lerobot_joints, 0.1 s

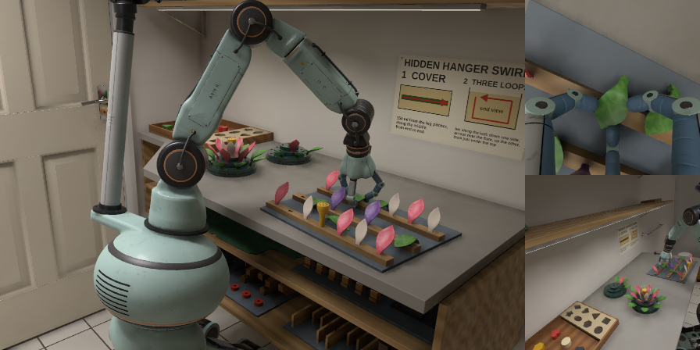R joints 52 14 114 31 42 37, 305 -327 27, 23 3 -97, -34 -93 -11, 39, tips 0 -28 133, 24 14 133, -23 14 132. Torso joints 167. Base. Camera -830 -818 499, 77 55 -32, 59 -81 2
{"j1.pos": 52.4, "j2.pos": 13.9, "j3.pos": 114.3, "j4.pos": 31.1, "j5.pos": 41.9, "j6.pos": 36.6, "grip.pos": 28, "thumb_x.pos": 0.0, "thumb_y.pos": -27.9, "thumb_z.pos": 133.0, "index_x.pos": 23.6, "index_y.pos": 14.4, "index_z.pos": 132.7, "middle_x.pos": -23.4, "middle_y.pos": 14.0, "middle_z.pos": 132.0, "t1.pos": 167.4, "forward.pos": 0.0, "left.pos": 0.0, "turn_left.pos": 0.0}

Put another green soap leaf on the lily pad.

{"j1.pos": 52.4, "j2.pos": 13.7, "j3.pos": 114.2, "j4.pos": 30.9, "j5.pos": 42.2, "j6.pos": 36.8, "grip.pos": 17, "thumb_x.pos": 0.0, "thumb_y.pos": -24.2, "thumb_z.pos": 131.1, "index_x.pos": 19.0, "index_y.pos": 11.4, "index_z.pos": 130.4, "middle_x.pos": -19.6, "middle_y.pos": 11.4, "middle_z.pos": 130.1, "t1.pos": 167.4, "forward.pos": 0.0, "left.pos": 0.2, "turn_left.pos": 0.0}
